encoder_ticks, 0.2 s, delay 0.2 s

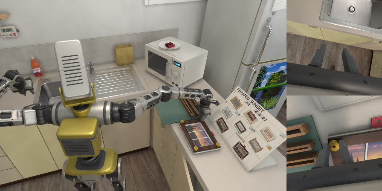R joints 83 44 102 43 -91 -81 170, 286 -725 49, 0 0 -100, -97 -23 0, 24. L joints 64 117 -39 133 99 -79 39, 306 422 285, 47 13 -87, 26 -97 0, 40. Torso joints 478. Base. Camera -698 -303 1007, 80 -1 -60, -2 -100 -1
2987,2544,3212,2533,1007,1125,3979,24,2778,3382,1608,3562,3179,1154,2492,40,478,0,0,2048

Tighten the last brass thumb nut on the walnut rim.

2983,2542,3206,2535,1017,1122,3869,34,2778,3382,1608,3561,3179,1153,2492,40,478,0,0,2048
